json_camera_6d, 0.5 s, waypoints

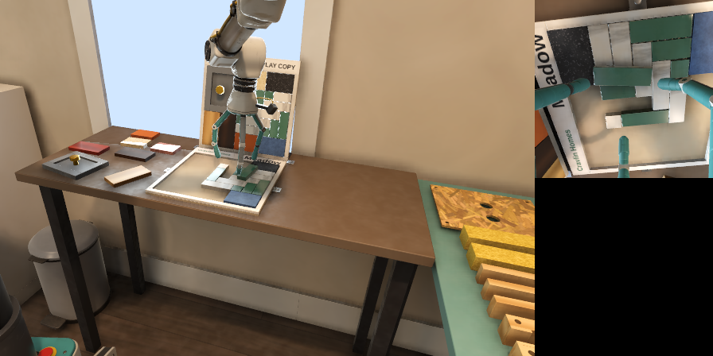R -85 -50 991, -13 87 48, -78 21 -59, 104, tips 0 -58 199, 51 29 199, -51 29 199. Base. Camera 477, 5 -88 -47
{"arm": {"position": [-0.085, -0.050, 0.991], "rotation": [0.615, 0.454, -0.645, -0.777, 0.211, -0.593], "gripper": 0.104, "thumb": [0.000, -0.058, 0.199], "index": [0.051, 0.029, 0.199], "middle": [-0.051, 0.029, 0.199]}, "base": [0.000, 0.000, 0.000]}

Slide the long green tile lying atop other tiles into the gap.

{"arm": {"position": [-0.078, -0.051, 0.989], "rotation": [0.600, 0.425, -0.678, -0.796, 0.226, -0.562], "gripper": 0.104, "thumb": [0.000, -0.059, 0.199], "index": [0.051, 0.029, 0.199], "middle": [-0.050, 0.030, 0.199]}, "base": [0.000, 0.000, 0.000]}
